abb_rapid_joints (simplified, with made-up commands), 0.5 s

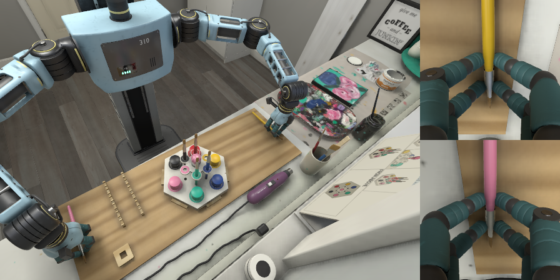R joints 88 63 -99 81 -89 79 109, 515 -399 24, 0 0 -100, 1 100 0, 6, tips 19 -11 131, 19 12 131, -19 11 131, -19 -11 131. L joints 85 64 -95 82 -91 80 109, 512 402 24, 1 0 -100, 0 100 0, 7, tips 19 10 131, 19 -13 131, -19 -12 131, -19 11 131. Torso joints 580. Base. Camera 789 -194 720, -44 38 -81, 57 82 7
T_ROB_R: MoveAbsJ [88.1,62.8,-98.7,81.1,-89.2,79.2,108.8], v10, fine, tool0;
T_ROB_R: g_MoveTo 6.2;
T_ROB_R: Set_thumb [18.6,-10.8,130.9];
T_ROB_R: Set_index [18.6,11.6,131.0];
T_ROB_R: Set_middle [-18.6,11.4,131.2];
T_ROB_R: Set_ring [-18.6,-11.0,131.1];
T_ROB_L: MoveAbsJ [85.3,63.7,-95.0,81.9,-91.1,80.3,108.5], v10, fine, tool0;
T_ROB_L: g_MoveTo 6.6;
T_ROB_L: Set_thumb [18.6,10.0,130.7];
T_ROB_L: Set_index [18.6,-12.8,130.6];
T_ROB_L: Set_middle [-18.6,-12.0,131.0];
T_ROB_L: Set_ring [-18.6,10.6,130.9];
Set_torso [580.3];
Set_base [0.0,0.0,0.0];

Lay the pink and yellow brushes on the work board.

T_ROB_R: MoveAbsJ [87.9,62.3,-98.8,80.6,-89.1,79.5,108.5], v10, fine, tool0;
T_ROB_R: g_MoveTo 11.4;
T_ROB_R: Set_thumb [18.6,-14.3,130.9];
T_ROB_R: Set_index [18.6,15.0,131.0];
T_ROB_R: Set_middle [-18.6,14.7,131.1];
T_ROB_R: Set_ring [-18.6,-14.3,131.0];
T_ROB_L: MoveAbsJ [85.3,63.1,-95.1,81.3,-91.1,80.6,108.4], v10, fine, tool0;
T_ROB_L: g_MoveTo 11.8;
T_ROB_L: Set_thumb [18.6,13.6,130.7];
T_ROB_L: Set_index [18.6,-16.2,130.5];
T_ROB_L: Set_middle [-18.6,-15.6,130.9];
T_ROB_L: Set_ring [-18.6,14.0,130.9];
Set_torso [579.3];
Set_base [0.0,0.1,0.0];
